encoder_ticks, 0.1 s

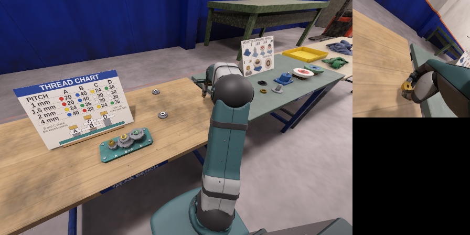R joints 30 27 85 31 0, 626 -310 950, 0 0 -100, 86 -50 0, 19, tips 16 28 124, 21 64 125, 4 59 126. Torso joints 491. Base. Camera 16 142 1446, 66 -27 -70, -38 -93 0
2391,2359,3016,2396,2050,19,16,28,124,21,64,125,4,59,126,491,0,0,2048

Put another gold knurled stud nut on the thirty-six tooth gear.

2367,2294,3039,2437,2050,4,16,41,121,20,59,123,5,51,123,491,0,0,2048
